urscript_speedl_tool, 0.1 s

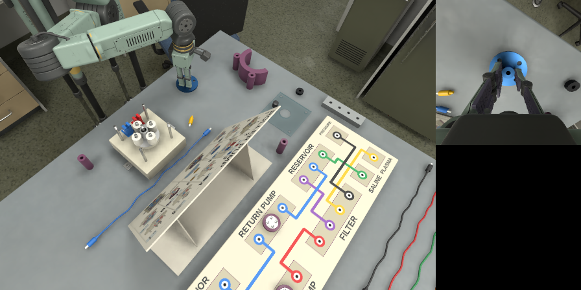R -91 754 672, 0 100 0, 23 0 97, 24. Base. Camera 783, 2 88 47, 100 -3 0

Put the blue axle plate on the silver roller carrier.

speedl(in_tool([0.002, -0.010, -0.099, 0.00, 0.00, 0.00]), a=5)
rq_move(255)
set_base([0.000, 0.000, 0.00])
